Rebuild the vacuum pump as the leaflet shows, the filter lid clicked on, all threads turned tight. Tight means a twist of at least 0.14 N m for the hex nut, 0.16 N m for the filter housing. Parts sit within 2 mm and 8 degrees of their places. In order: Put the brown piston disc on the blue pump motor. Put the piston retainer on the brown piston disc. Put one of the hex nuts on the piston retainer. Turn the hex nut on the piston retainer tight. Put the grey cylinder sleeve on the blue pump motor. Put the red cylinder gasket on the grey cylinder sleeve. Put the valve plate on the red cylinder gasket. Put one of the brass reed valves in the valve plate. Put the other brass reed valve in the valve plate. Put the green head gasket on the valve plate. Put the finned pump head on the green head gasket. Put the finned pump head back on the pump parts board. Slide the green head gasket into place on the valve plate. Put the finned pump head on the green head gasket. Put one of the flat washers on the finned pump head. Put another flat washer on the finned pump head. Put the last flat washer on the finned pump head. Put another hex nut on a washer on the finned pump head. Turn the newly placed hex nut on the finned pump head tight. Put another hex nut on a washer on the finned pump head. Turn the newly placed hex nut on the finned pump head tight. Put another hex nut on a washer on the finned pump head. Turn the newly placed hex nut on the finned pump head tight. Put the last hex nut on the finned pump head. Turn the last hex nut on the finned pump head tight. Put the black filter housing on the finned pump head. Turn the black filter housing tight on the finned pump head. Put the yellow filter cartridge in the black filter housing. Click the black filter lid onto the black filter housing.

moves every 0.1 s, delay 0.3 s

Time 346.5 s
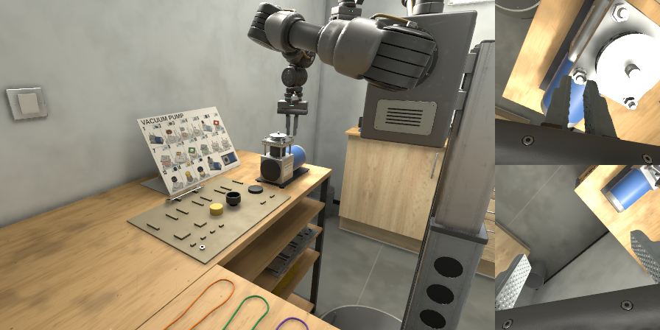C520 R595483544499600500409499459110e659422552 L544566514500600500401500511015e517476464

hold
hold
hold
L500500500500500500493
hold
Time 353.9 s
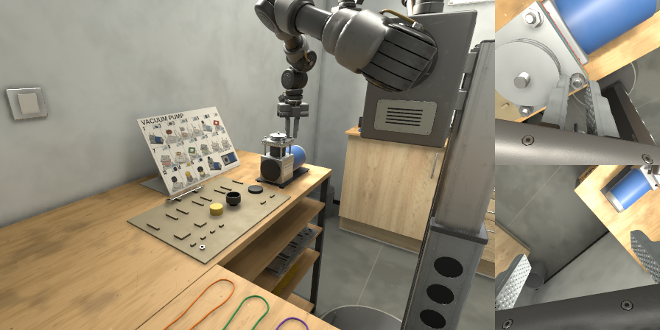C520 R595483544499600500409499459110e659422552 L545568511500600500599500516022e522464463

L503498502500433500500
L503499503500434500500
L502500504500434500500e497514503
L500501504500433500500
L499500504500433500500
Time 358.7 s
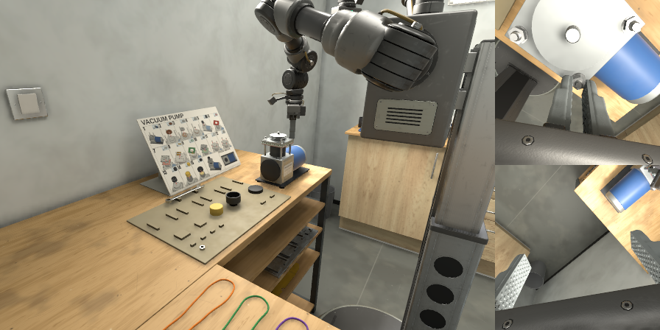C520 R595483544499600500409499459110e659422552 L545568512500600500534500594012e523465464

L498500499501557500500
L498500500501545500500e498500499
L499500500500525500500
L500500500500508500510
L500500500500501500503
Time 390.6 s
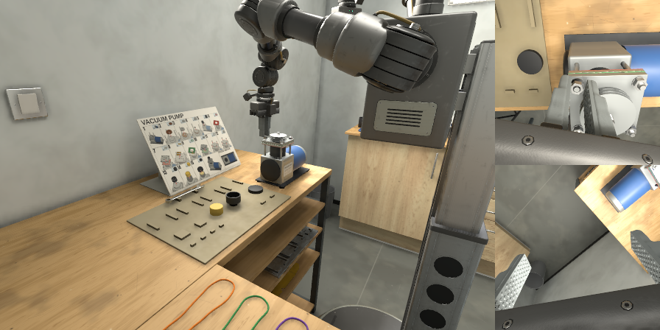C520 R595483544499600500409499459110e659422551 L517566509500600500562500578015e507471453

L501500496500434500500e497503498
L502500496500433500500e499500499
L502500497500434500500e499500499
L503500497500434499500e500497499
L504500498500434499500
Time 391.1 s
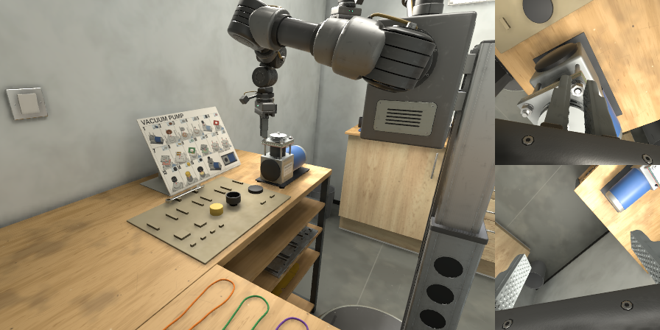C520 R595483544499600500409499459110e659422552 L517566507500600500446500584015e503475451

L504500499500433500500e500500500
L503502500500446500500e502500502
L502504502500470500500
L501506502
hold
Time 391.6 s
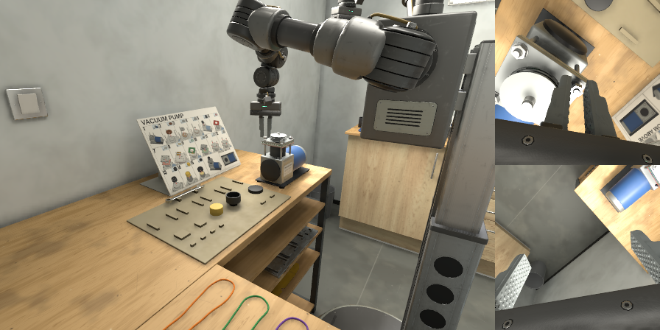C520 R595483544500600500409499459110e659422552 L518566506500600500400500501015e503475451

hold
hold
hold
L500499499500500500493
hold
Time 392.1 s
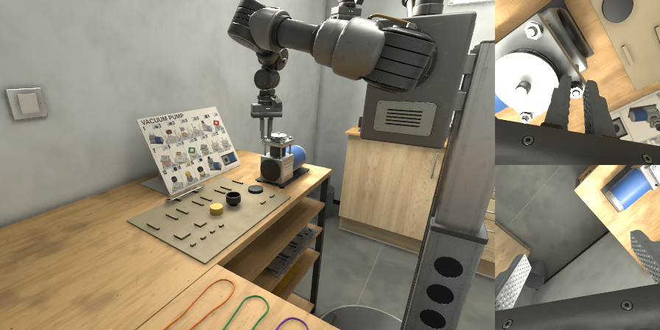C520 R595483544499600500409499459110e659422551 L519568507500600500401500485015e503476451

L500500500
hold
L499500500500514500500
L498500500500537500500
L498500500500557500500e506487502
L498500501500565500500
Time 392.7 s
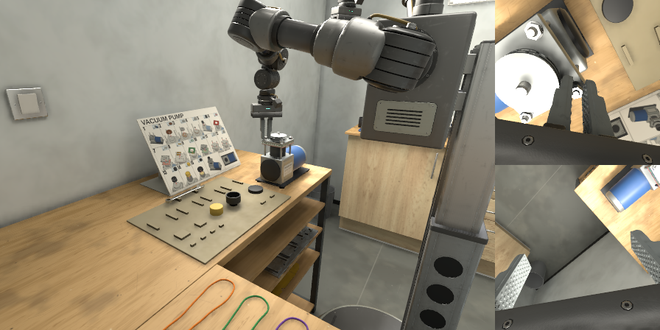C520 R595483544499600500409499459110e659422551 L519568507500600500401500490012e503476451

L498500501500566500500e510483504
L499500502500566500500
L500500502500567501500
L501500502500567501500e513485505
L501500502500567500500e510490504
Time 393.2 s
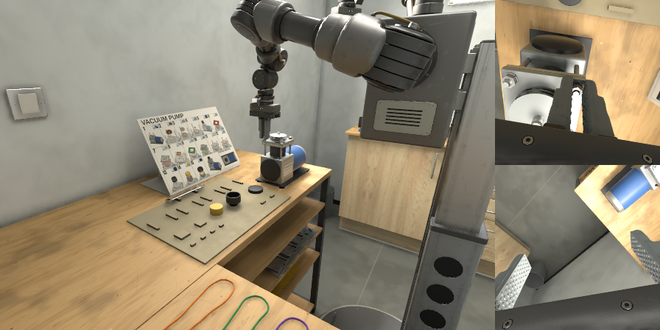C520 R595483544500600500409500459110e659422552 L517568507500600500450500586012e507469452

L502500501500566500500e505496503
L503500501500566500500e503498502
L503500500499566500500e501501502
L504500500499567500500e501502502
L504500499499567500500e501501501
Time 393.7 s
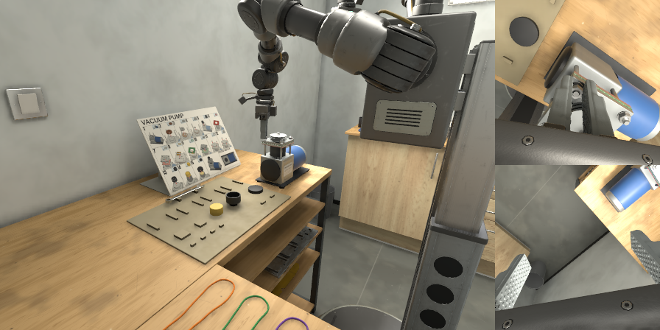C520 R595483544500600500409499459110e659422552 L517568509500600500546500589012e511465454

L503500498499554500500e501500501
L502500497499530500500
hold
hold
L500500497499499500510
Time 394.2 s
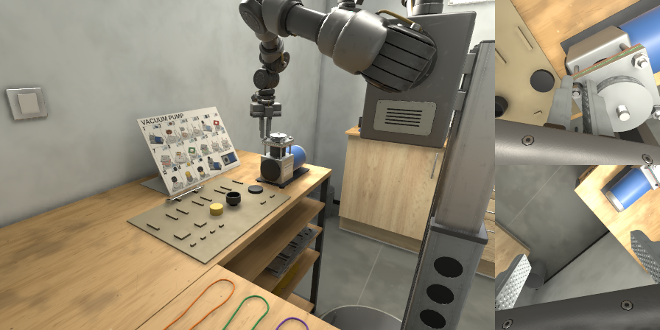C520 R595483544499600500409499459110e659422552 L518568510500600500599500516012e511466455

L500500497499499500503
L500498497500486500500
L500495499500463499500
L497493500500443500500
L496496499500435500500
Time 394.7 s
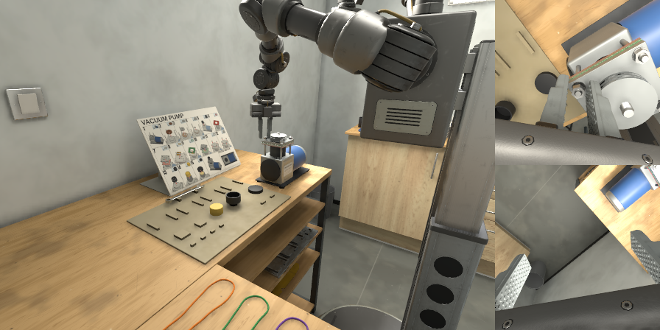C520 R595483544500600500409499459110e659422552 L518568509500600500598500520015e511466455

L497499497500434500500
L497500496500434500500e489514494
L499500496500434500500e492512496
L500500496500434500500
L502500496500433500500e494508497
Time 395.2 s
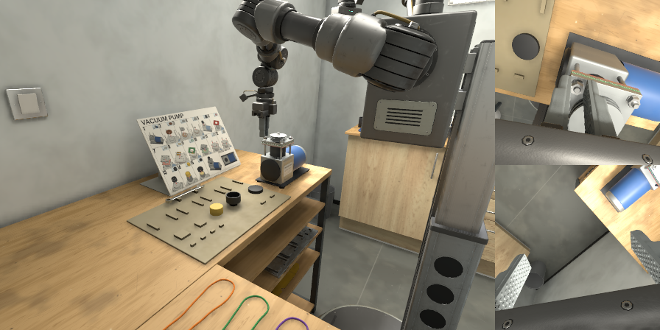C520 R595483544499600500409499459110e659422552 L517566508500600500532500595015e506472452

L502500496500433500500e496504497
L503500497500434500500e499498498
L503500497500433500500e499499498
L503500498500433500500e500498499
L504500498500434499500e499501499
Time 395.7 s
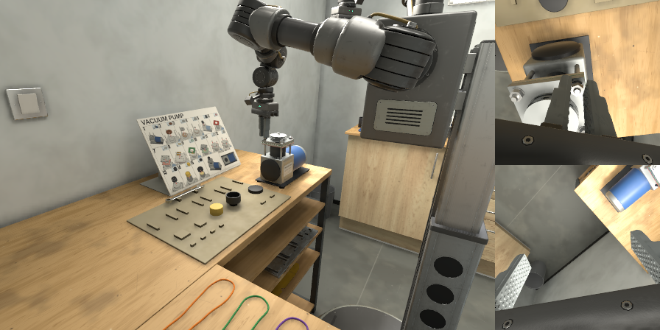C520 R595483544499600500409499459110e659422552 L517566507500600500429500570015e503476451

L503502500500447500500e501499501
L502505501500471500500
L500506502
hold
hold
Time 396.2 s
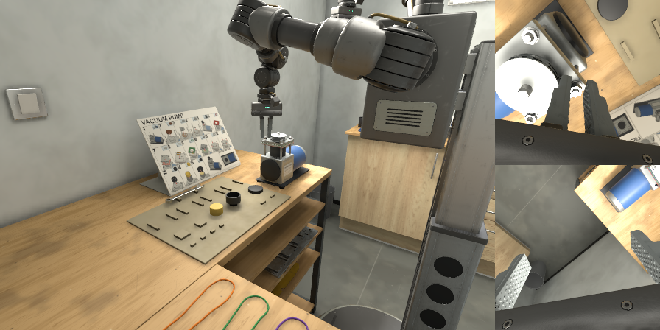C520 R595483544500600500409500459110e659422552 L519567506500600500401500486015e503475451

hold
L501500500500500500493
hold
L500500500
hold
L500500500500504500500
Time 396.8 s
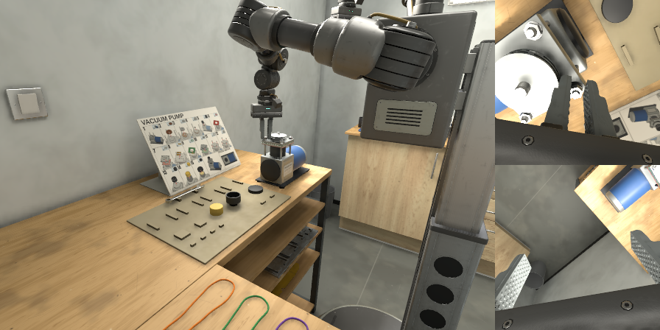C520 R595483544499600500409499459110e659422552 L519568507500600500401500485012e504476452

L499500500500525500500
L498500500500548500500e506487501
L498500501500563500500
L498500501500566500500
L499500502500566500500e510484503
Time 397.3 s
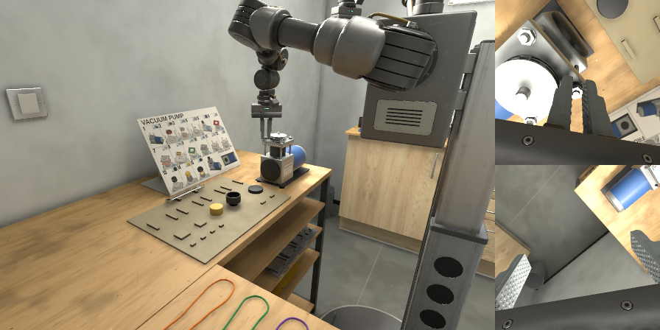C520 R595483544500600500409499459110e659422552 L518568507500600500401500516012e504474452

L499500502500566500500
L500500502500566500500
L501500502500567500500
L502500502500567500500e507494504
L502500501500567500500e503498502
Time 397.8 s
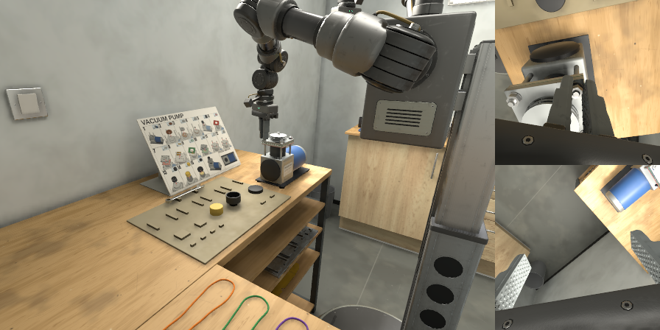C520 R595483544500600500409500459110e659422552 L517568508500600500470500595012e509467453

L503500501500567500500e500502501
L503500500500566500500e501501501
L504500499500567500500e501500501
L504500498500563500500e499502501
L503500498499542500500e498504500
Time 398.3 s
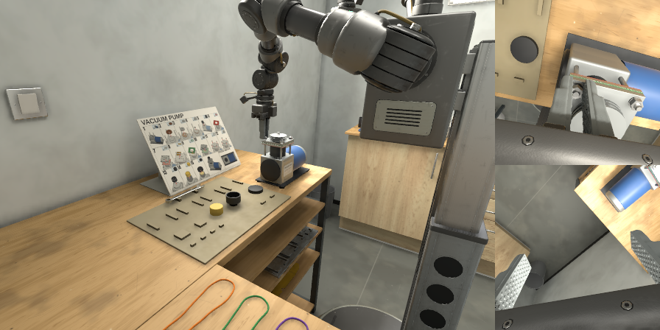C520 R595483544500600500409499459110e659422552 L517568509500600500573500569012e511466455

L501500497499518500500
hold
L500500497500500500510
L500500497499499500503
L500499497499495500500
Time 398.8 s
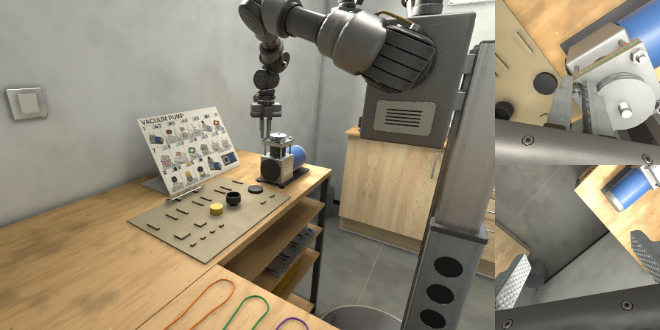C520 R595483544499600500409499459110e659422551 L518568510500600501599500515012e511466455

L499496497499474500500
L498494500500451500500
L496495500500437500500
L496497498500434500500
L497500496500434500500e488514494
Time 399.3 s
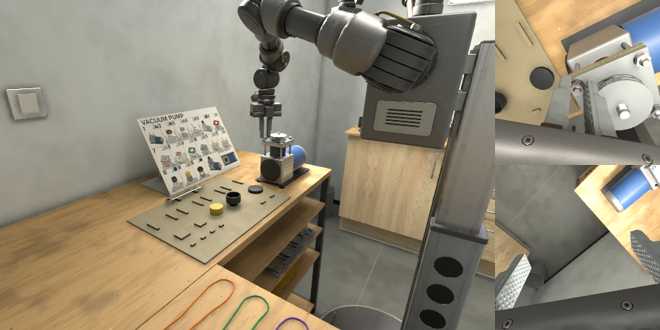C520 R595483544499600500409499459110e659422551 L518567509500600500589500545015e510468454

L498500496500434500500e490513495
L500500496500434500500e491512495
L501500496500434500500e494507496
L502500496500433500500e495505496
L502500496500433500500e498500498
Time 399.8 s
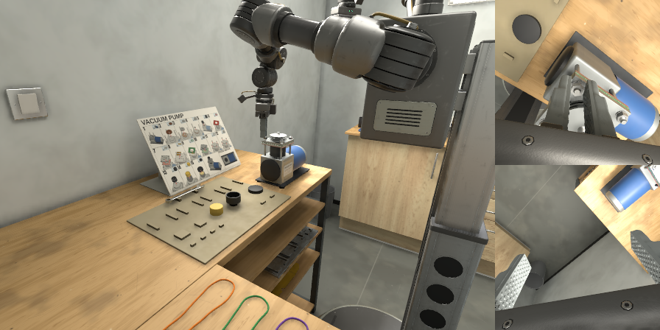C520 R595483544499600500409499459110e659422552 L517566508500600500500500600015e504475452

L503500497500433500500e498501498
L503499497500433500500e500497499
L504500498500434500500e499503500
L503500499500438500500e500499500
L503504501500459500500
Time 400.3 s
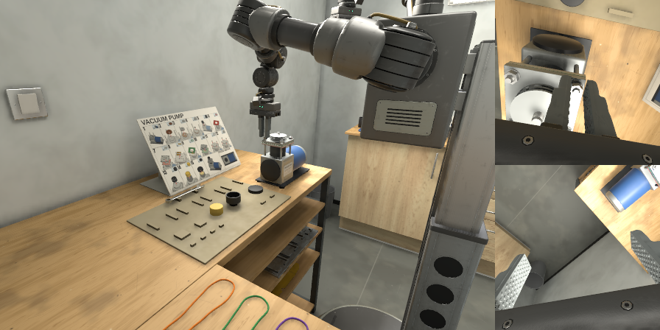C520 R595483544499600500409499459110e659422552 L518566506500600500405500532015e503476451

L501506502500482500500
hold
hold
L500500500
hold
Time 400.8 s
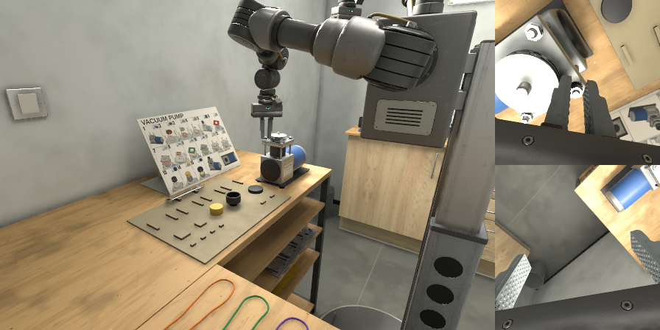C520 R595483544500600500409499459110e659422552 L519568507500600500401500485015e503477451

hold
L500500500500500500493
hold
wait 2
L499500500500513500500
L498500500500537500500e504490500
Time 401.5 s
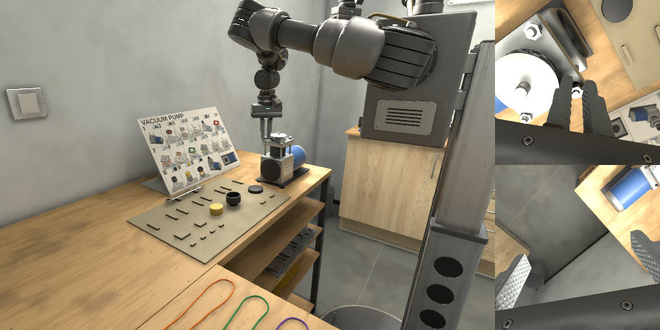C520 R595483544499600500409499459110e659422552 L519568507500600500401500485012e503477451

L498500500500557500500
L498500501500564500500
L498500501500566500500e509484503
L499500502500567500500
L500500502500567500500
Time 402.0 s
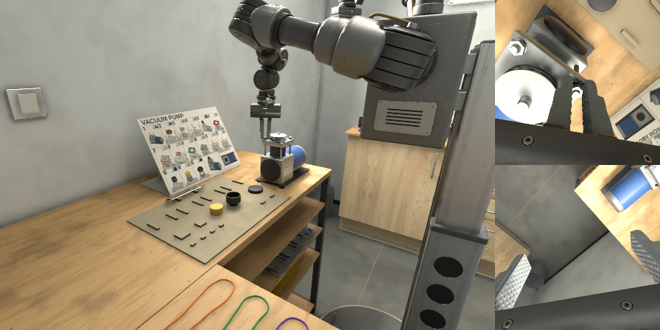C520 R595483544499600500409499459110e659422551 L518568507500600500407500537012e505473452

L500500502500566500500e513485506
L501500502500567500500e510490505
L502500501500567501500e507495504
L502500501500567501500e503500503
L503500500499567500500e502501502
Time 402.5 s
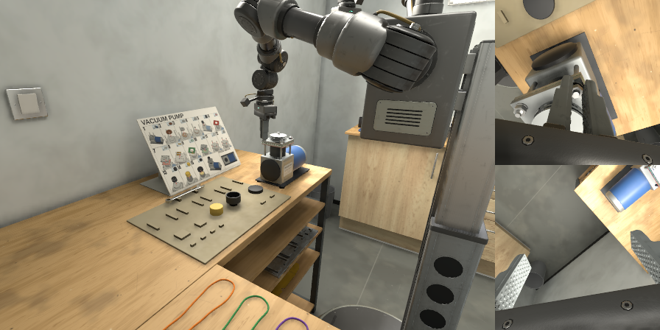C520 R595483544500600500409500459110e659422552 L517568508500600500503500600012e510466454

L503500500499567500500e501502502
L503500499499566500500e502500502
L503500498499552500500e501500501
L502500498499529500500
L501500497499510500500
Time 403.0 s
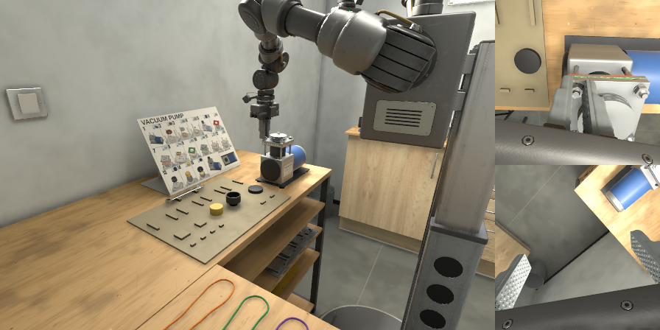C520 R595483544500600500409499459110e659422551 L518568510500600500587500550012e511466455

hold
L500500497500500500510
L500500497500499500503
L499498498499486500500
L499495500500462500500
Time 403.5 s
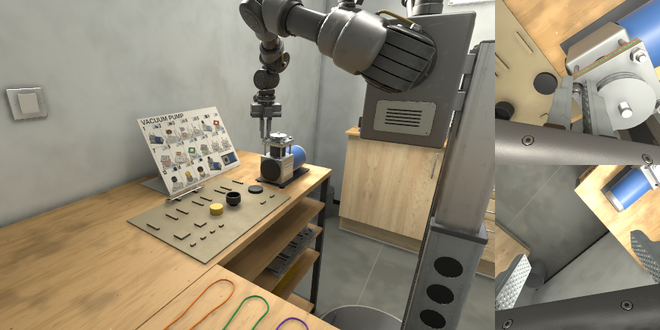C520 R595483544500600500409499459110e659422551 L518568510500600500599500514012e512466455

L497494500500443500500
L496497499500435500500
L497499497500433499500
L497500496500433500500e489514495
L499500495500434500500e491512496
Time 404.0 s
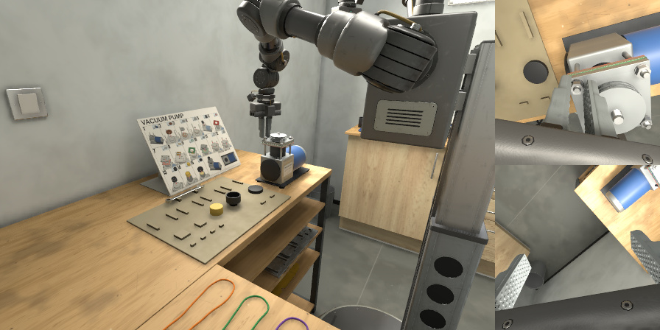C520 R595483544499600500409499459110e659422551 L517566509500600500578500562015e508469453

L500500496500433500500e492512496
L502500496500434500500e495507497
L502500496500433500500e496504497
L502500497500434500500e499500499
L503500497500434500500e498501498
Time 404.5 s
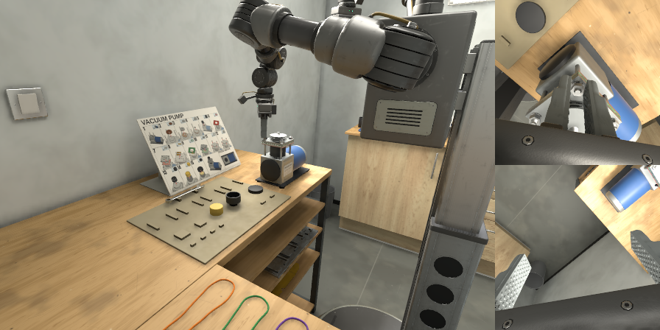C520 R595483544499600500409499459110e659422552 L517566507500600500477500597015e503476451

L504499498500434500500e499501499
L504499499500433499500e500500500
L503502500500447499500e502497501
L501505501500471500500
L500506502
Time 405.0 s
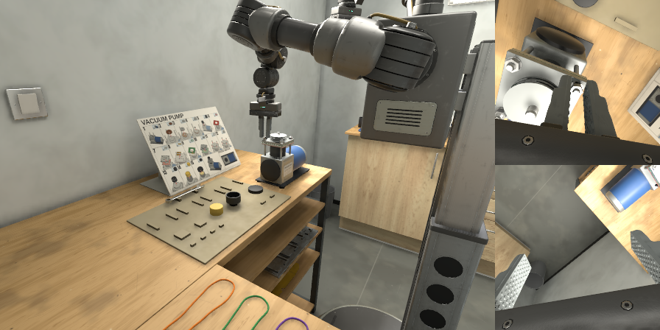C520 R595483544499600500409499459110e659422552 L518566506500600500401500511015e503476451

hold
L500501500500500500500
hold
hold
L500500500500500500493
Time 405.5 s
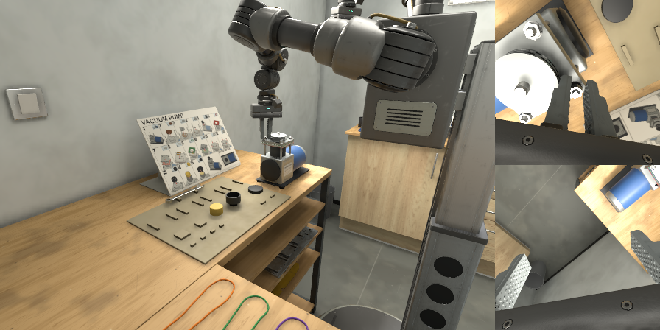C520 R595483544499600500409499459110e659422552 L519568507500600500401500485015e504476451

hold
hold
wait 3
L500500500500504500500
L499500500500525500500
L498500500500548500500e505488501
